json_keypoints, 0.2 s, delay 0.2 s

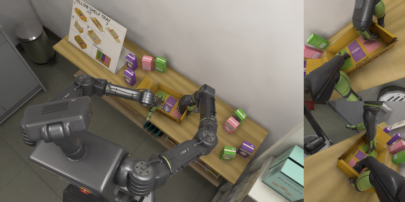R 522 -245 820, -13 -16 -98, -4 99 -16, 6, tips 18 35 123, 23 56 123, 6 55 122, -10 43 60, -21 39 55. L 460 -86 822, -28 4 -96, -95 11 28, 96, tips 15 36 106, 21 -130 107, 3 -134 105, -12 -131 104, -30 -122 87. Base. Camera -111 -340 2116, 43 20 -88, 40 -92 -1
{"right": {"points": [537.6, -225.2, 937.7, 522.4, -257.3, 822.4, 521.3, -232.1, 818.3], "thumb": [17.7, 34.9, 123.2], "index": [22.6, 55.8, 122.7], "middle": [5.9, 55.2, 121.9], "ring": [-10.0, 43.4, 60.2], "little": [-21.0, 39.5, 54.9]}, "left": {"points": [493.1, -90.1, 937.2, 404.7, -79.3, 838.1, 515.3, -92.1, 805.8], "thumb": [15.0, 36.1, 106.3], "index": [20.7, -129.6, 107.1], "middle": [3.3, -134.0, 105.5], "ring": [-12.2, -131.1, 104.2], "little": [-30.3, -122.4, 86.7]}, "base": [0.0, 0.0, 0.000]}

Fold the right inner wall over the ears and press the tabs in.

{"right": {"points": [538.5, -226.2, 928.5, 522.2, -254.4, 812.6, 521.5, -234.7, 809.6], "thumb": [15.8, 52.1, 117.3], "index": [22.7, 54.7, 123.0], "middle": [5.9, 54.2, 121.9], "ring": [-9.9, 43.7, 58.9], "little": [-21.2, 40.9, 51.7]}, "left": {"points": [494.2, -90.4, 933.3, 403.8, -79.3, 836.0, 513.8, -92.2, 801.5], "thumb": [14.9, 36.0, 106.3], "index": [20.8, -129.6, 107.0], "middle": [4.9, -126.3, 111.2], "ring": [-12.1, -131.1, 104.1], "little": [-31.2, -124.6, 83.4]}, "base": [0.1, 0.0, 0.000]}
